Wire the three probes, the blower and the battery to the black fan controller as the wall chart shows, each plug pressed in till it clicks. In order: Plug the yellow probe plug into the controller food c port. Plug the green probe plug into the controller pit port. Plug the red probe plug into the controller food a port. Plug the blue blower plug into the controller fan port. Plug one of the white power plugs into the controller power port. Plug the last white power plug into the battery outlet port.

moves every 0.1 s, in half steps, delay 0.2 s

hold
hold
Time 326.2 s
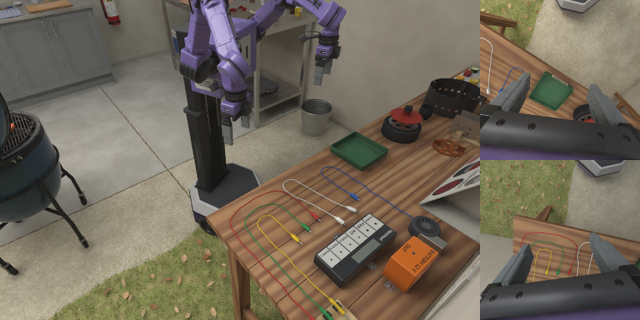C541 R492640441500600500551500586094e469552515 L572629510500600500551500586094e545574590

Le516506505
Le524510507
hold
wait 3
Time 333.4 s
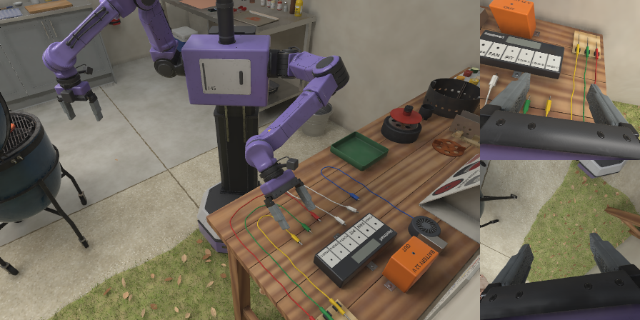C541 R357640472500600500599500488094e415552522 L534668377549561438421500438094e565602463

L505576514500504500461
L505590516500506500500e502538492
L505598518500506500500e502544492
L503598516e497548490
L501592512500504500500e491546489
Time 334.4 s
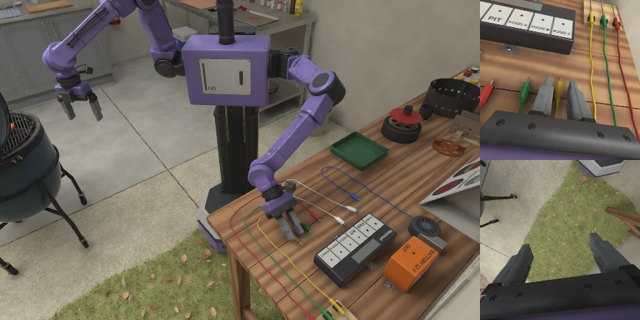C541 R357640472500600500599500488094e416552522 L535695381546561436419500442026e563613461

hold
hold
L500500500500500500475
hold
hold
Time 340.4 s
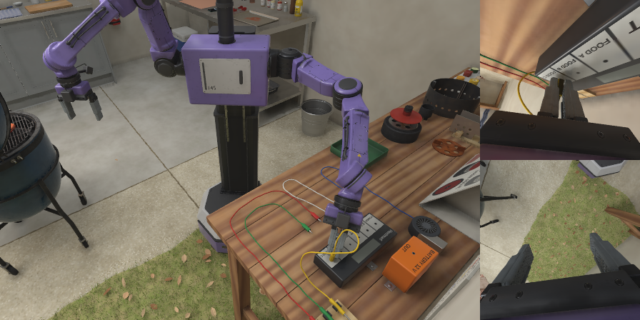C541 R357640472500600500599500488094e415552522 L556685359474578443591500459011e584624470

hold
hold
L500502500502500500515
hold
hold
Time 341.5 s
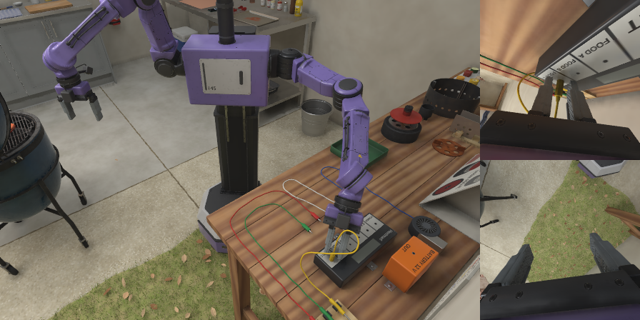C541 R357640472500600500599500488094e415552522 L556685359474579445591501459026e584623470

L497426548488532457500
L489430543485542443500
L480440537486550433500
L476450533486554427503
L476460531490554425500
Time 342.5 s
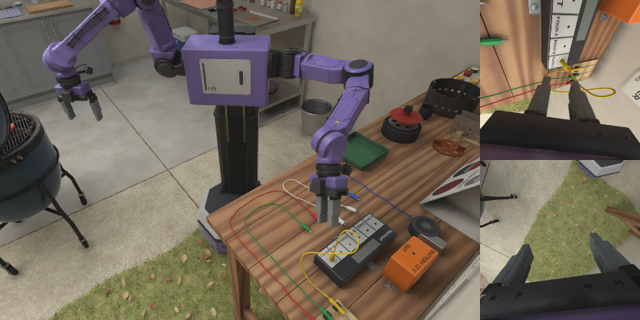C541 R357640472500600500599500488094e416552522 L552667372500580441543447427032e592611478

L484518535507552422500e487494489
L486526537509552422503e483492487
L488530537513550423500e481496485
L488534537515548423503e477494483
L488534537517548423500
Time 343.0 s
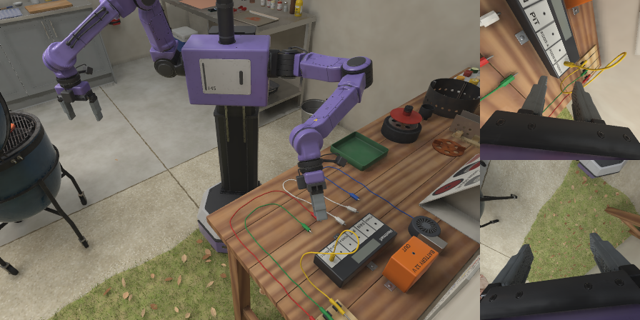C541 R357640472500600500599500488094e416552522 L549669380521576438480441422042e590608476

L488536537519546423503
L488532537520544425500
L488532535522540427504
L490526531522534437500e463496476
L492522526519526449500e471502480
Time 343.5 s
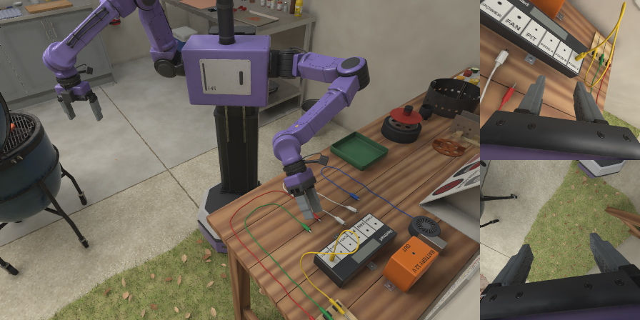C541 R357640472500600500599500488094e416552522 L547675386536569437437469429048e585607473

L495516518514518467500
L497510510507510480500
L500504504
hold
hold
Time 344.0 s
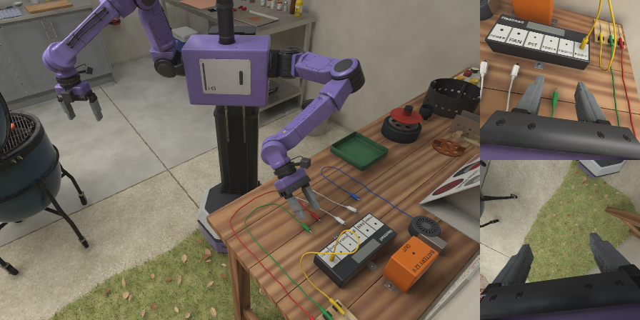C541 R357640472500600500599500488094e416552522 L545679391546562437420499440052e580607469

L500502500500500500473
L500518500
L500540500500502502500
L500566502
L498582502e485536485
L498578502e485540485
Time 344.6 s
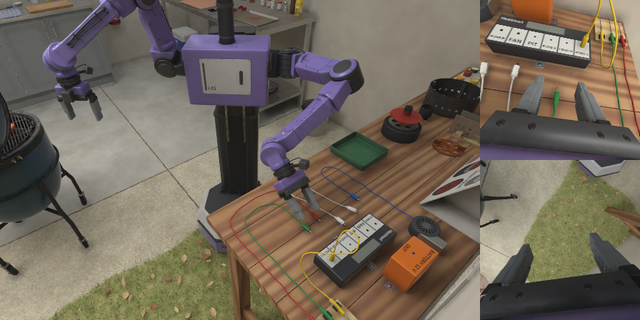C541 R357640472500600500599500488094e415552522 L545682391547562437419501441052e579608469

L498566500
L500542500
hold
L500508502
L500504502
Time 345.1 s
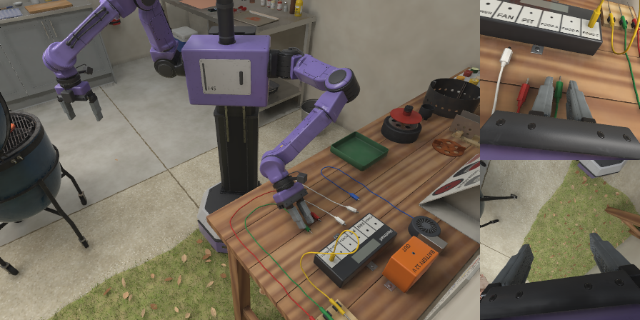C541 R357640472500600500599500488094e416552522 L545695391546562437419500441025e576614466

hold
L500502500500500500475
L500500500
hold
hold
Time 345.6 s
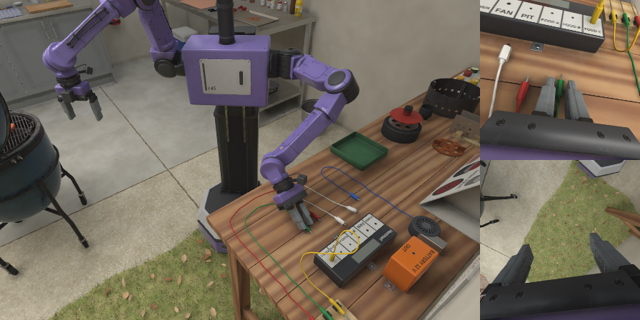C541 R357640472500600500599500488094e416552522 L545696391546562436419500441011e576614466

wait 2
L500480500
L502460500498498504500
L504442498491490521500
L510436497484478541500
L518440493478466561500e562486542
L527446490478460573500e567494548
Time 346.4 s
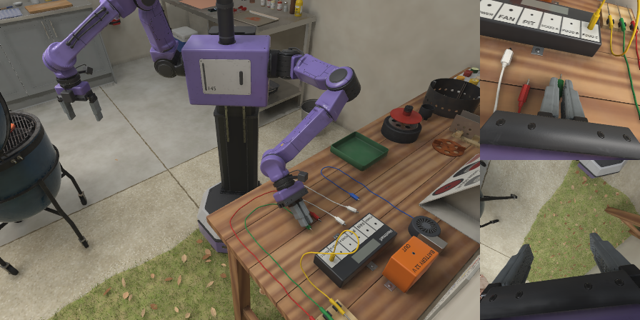C541 R357640472500600500599500488094e416552522 L545692391545562436420498441011e578612467

L531454486477456577500e569502552
L535462484479454579500e565510552
L537470484481452579500
L539476482483450581500
L541482482487448581500
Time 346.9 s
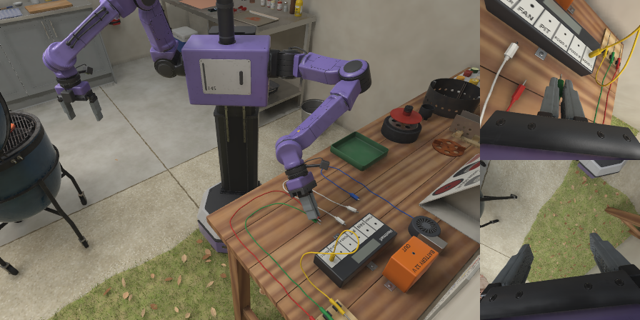C541 R357640472500600500599500488094e415552522 L550682389531571437447458426011e590610476

L541484482489448582500
L543486482493448580500
L541486484495446580500
L543486484499446578500
L543486482501446578500e524514531
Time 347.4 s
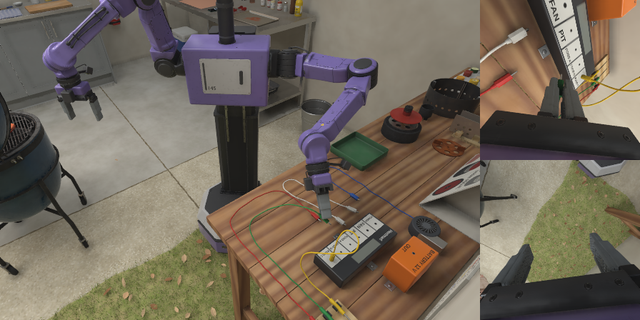C541 R357640472500600500599500488094e415552522 L557678386513577438503437422011e599613484

L545486481505446578500e520516527
L547488481507444579500e517514523
L549490481512444577500e513514519
L553494479514444575500
L557502477516448571500
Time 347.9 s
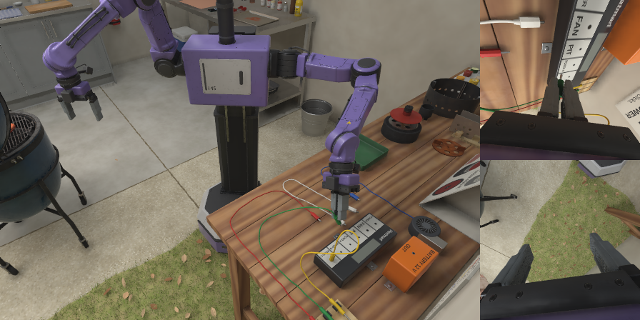C541 R357640472500600500599500488094e415552522 L565676382493580441559455433011e603615490

L560512475514454565500
L557522477511468547500
L549530481
L533524486
L516514493500496502500
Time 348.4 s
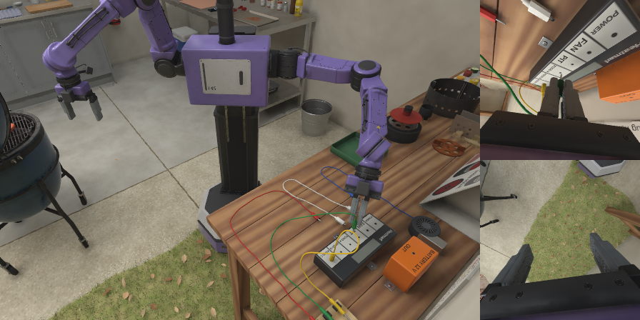C541 R357640472500600500599500488094e416552522 L576677378476579444589495455011e604618490

hold
hold
hold
hold
hold
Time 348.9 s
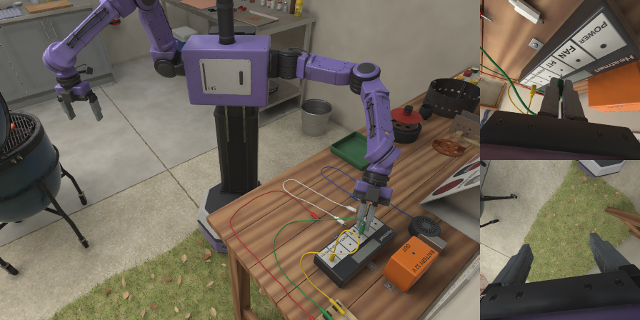C541 R357640472500600500599500488094e416552522 L580680377475579443591500459011e603619489

L500504500
L500508500
L500514500
L500516500
L500516500
L500516500
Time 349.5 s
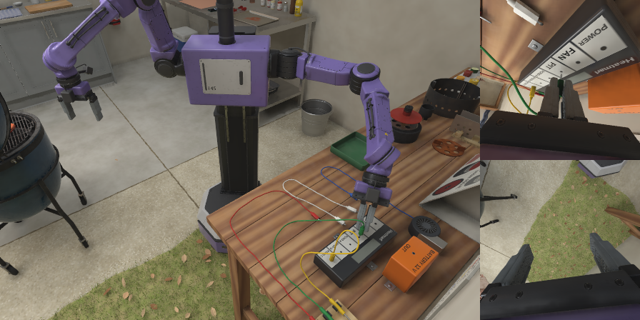C541 R357640472500600500599500488094e416552522 L580681376475578443591499459011e603619489

L500514500
L500518500
L500520500
L500520500
L500520500
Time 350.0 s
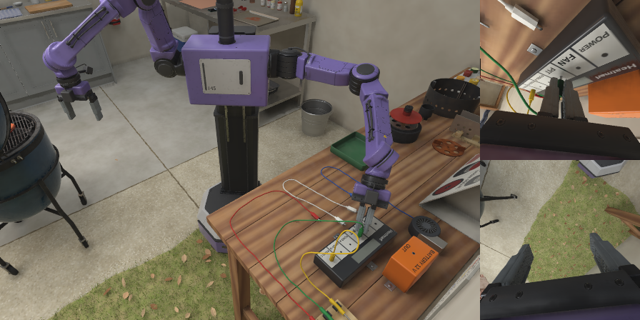C541 R357640472500600500599500488094e416552522 L580683377475578443591499459011e603620489

L500522500
L500526498
L500528498
hold
hold
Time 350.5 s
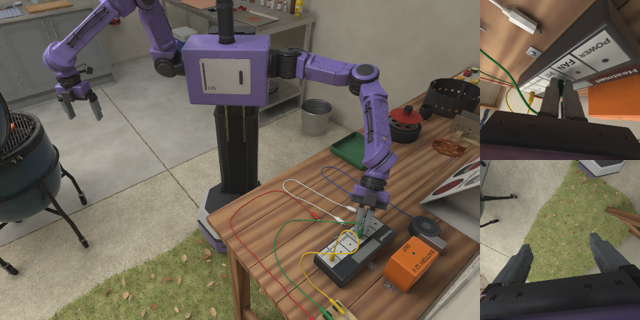C541 R357640472500600500599500488094e416552522 L580685377475578442591499459011e603621488

L500516500
L500512500
L500508500
L500504500
hold
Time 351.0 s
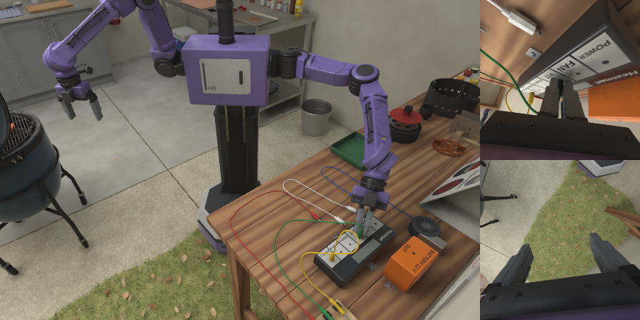C541 R357640472500600500599500488094e416552522 L580685377475578442591499459011e603621489

hold
hold
L500500500500500500500 B500500500
hold
hold
hold
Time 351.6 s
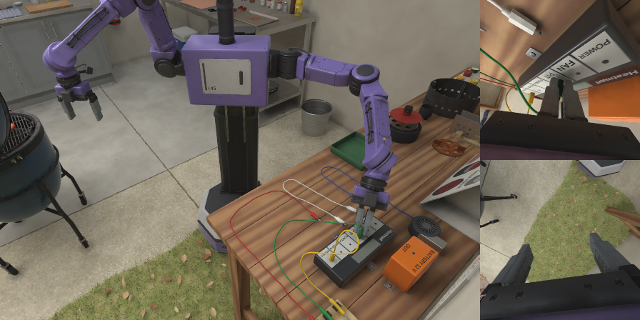C541 R357640472500600500599500488094e416552522 L580685377475578443591499459011e603620488

L500500500500500500515
hold
hold
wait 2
L504488508
L507472518500502498500
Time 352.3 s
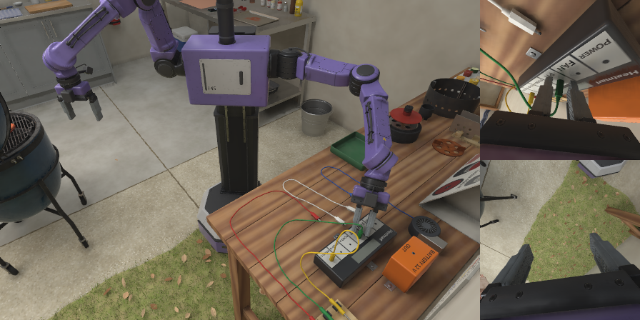C541 R357640472500600500599500488094e416552522 L580686377475578443591500459026e603620489

L504450532497510486500
L496432542492522469500
L480426541489536453500
L466430534486546439500
L458442526486552431500
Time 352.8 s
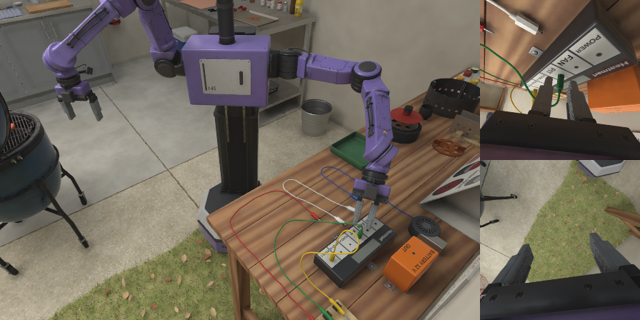C541 R357640472500600500599500488094e416552522 L581680380477579443589494456026e606618493

L455450521486554425503
L455460519488556425500
L457470522490556423505
L459482524492556423500e496494494
L461492524494554424503e493496488
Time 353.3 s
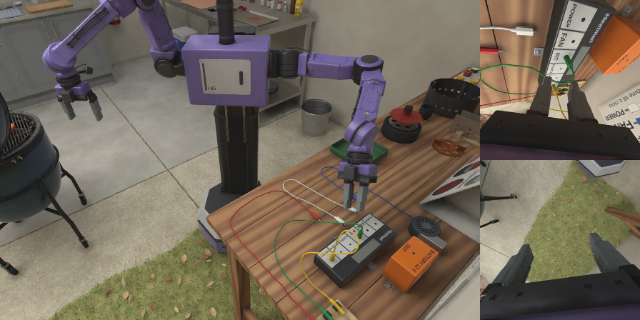C541 R357640472500600500599500488094e416552522 L573668386494580440555452431033e607614497

L462502526498554424500e491500483
L464512526502552424503e489496481
L466520528505552422500
L468526528507552422504
L470530530511552422500
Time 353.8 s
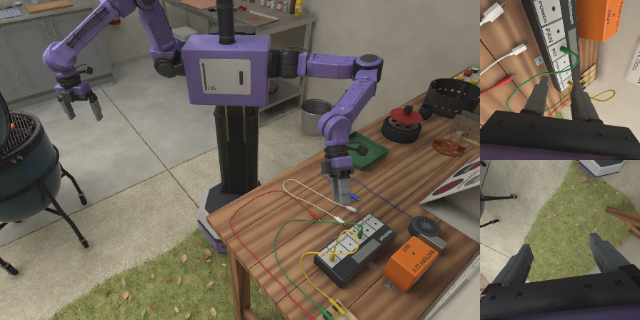C541 R357640472500600500599500488094e416552522 L566667391510577438504437423039e606614495

L470534530513550423503
L472536530515548421500
L470536530517548421503
L472534528519544423500
L472532526520540429503e465498456
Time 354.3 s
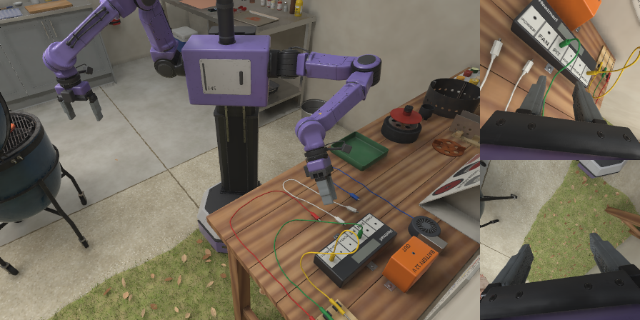C541 R357640472500600500599500488094e416552522 L560673396527571436449454427046e603612489

L477526523520534439500e468498462
L481520519517526453500
L489514513510518469500
hold
L498504504502504492500
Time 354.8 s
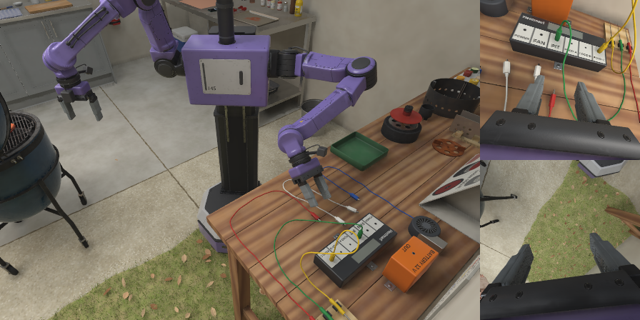C541 R357640472500600500599500488094e416552522 L555679401541564435419493442052e596611482

hold
hold
hold
L498518500500500500474
L498538500
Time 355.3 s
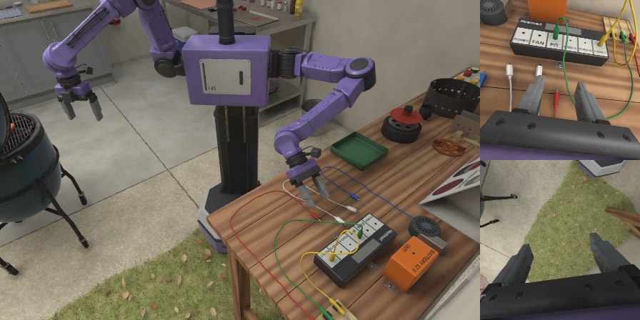C541 R357640472500600500599500488094e416552522 L555680402543562435416501445052e595611480

L498566500498500500500
L498582500
L498580500
L498566502e485528483
L498542502500500502500
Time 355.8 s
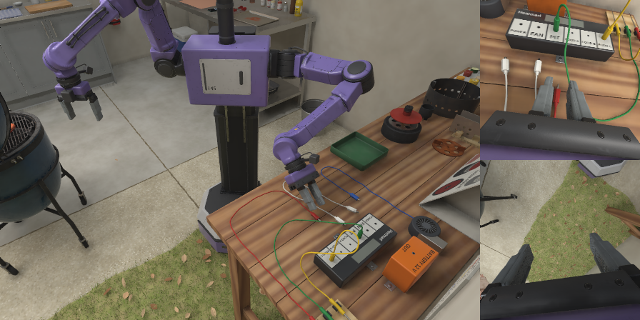C541 R357640472500600500599500488094e416552522 L554687402544562434416501445026e593613478

hold
L500508502
hold
hold
L500500500500500500475
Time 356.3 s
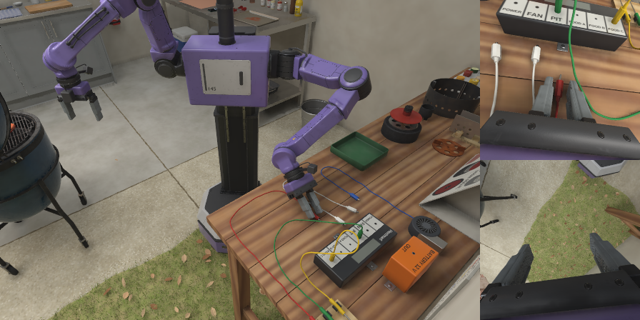C541 R357640472500600500599500488094e416553522 L554696402543562434416500445026e591617475

hold
L500500500
hold
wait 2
L500482500
L500464500498498502500
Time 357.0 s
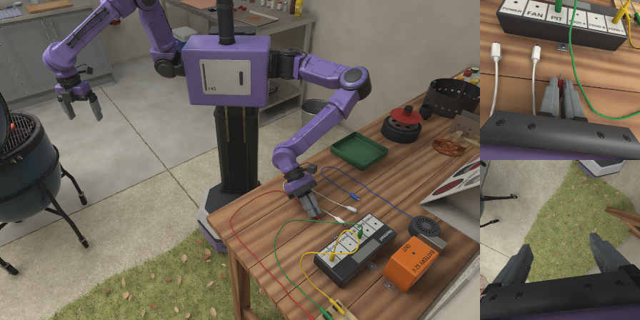C541 R357640472500600500599500488094e416553522 L554696402543562434416500445011e591617475

L500444498491486516500
L500438498484474531500
L500438496477460547500
L502440492471450556500
L505446488468446562500
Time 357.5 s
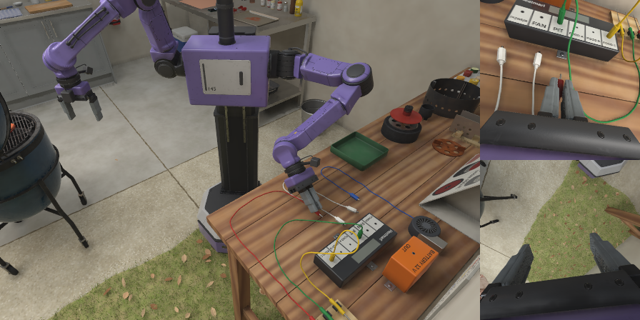C541 R357640472500600500599500488094e416553522 L554688402542562434421490439011e592614477

L507452482468444564500e519504519
L511458479468442564500
L514464473468442562500
L516472471470440562500
L516476467470440562500
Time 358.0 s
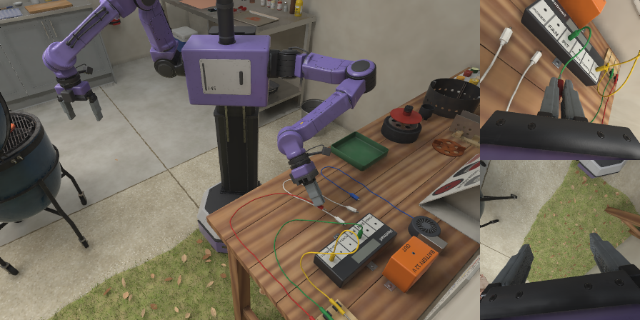C541 R357640472500600500599500488094e416552522 L555679399539566436459451423011e596613481

L516480467470440562500
L518482465470440560500
L518484465470438560500
L518488465472438561500
L518488465472438561500e498506498
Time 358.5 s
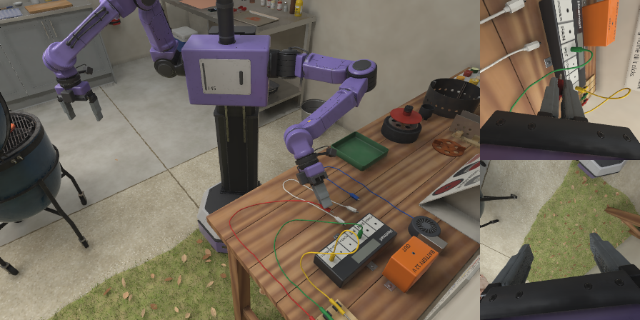C541 R357640472500600500599500488094e415552522 L559674392536570438520430432011e597613482

L518488465474438561500e498512496
L520488465474436561500e498512496
L520488465474436561500e496508494
L522490465475434559500
L522490463475434559500
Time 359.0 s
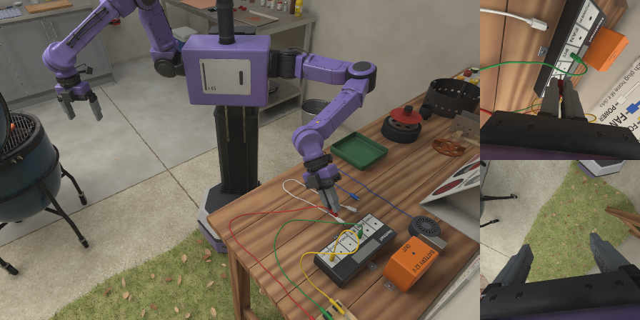C541 R357640472500600500599500488094e416552522 L562672386533573441566437459011e597615482

L522492461475434559500
L522496459477434559500
L525502457477432557500
L525508455479432557500
L525522457481436553500
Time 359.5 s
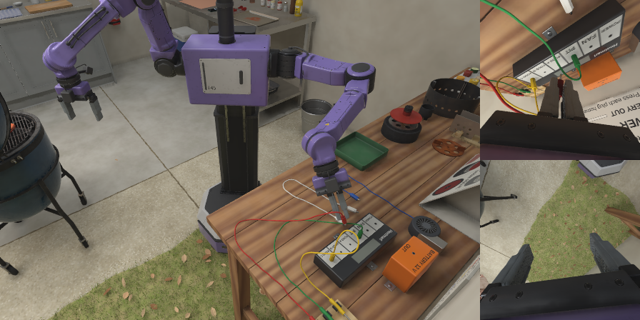C541 R357640472500600500599500488094e415552522 L567671378530577443595470508011e595615479

L522534463483444547500
L516546473488462531500e487524487
L511548483491478518500
L507538490
hold
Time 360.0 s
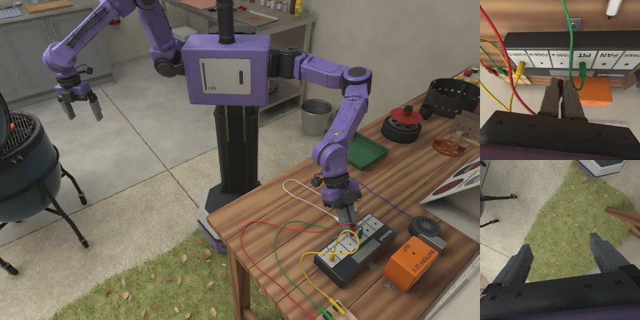C541 R357640472500600500599500488094e415552522 L570677371527579445591498542011e591618476

hold
hold
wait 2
L500502500
L500506502
L500510502
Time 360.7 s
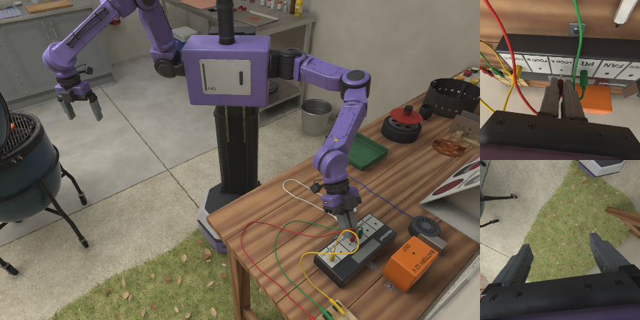C541 R357640472500600500599500488094e416553522 L571680371527579444590500543011e591619476

L500514502
L500514500
L500516500
L500514500
L500516500
